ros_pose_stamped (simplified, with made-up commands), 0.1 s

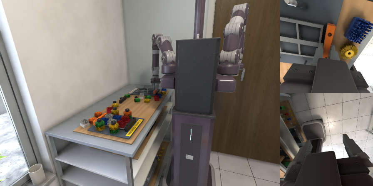R 307 -277 191, 0 0 -100, 0 -100 0, 94. L 344 383 45, 0 0 -100, 1 -100 0, 21. Base. Camera -1042 -30 494, 87 37 -31, 38 -92 -5
right_pose: {position: {x: 0.3067, y: -0.2768, z: 0.1911}, orientation: {x: -1.000, y: 0.000, z: 0.001, w: 0.000}}
right_gripper: {position: 0.0940}
left_pose: {position: {x: 0.3443, y: 0.3833, z: 0.0451}, orientation: {x: -1.000, y: -0.006, z: -0.002, w: 0.001}}
left_gripper: {position: 0.0214}
base: {forward: 0.0000, left: 0.0000, turn_left: 0.000}

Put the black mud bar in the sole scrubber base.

right_pose: {position: {x: 0.3067, y: -0.2769, z: 0.1909}, orientation: {x: -1.000, y: 0.000, z: 0.000, w: 0.001}}
left_pose: {position: {x: 0.3437, y: 0.3834, z: 0.0526}, orientation: {x: -1.000, y: -0.005, z: -0.002, w: 0.000}}
base: {forward: 0.0002, left: -0.0001, turn_left: 0.000}
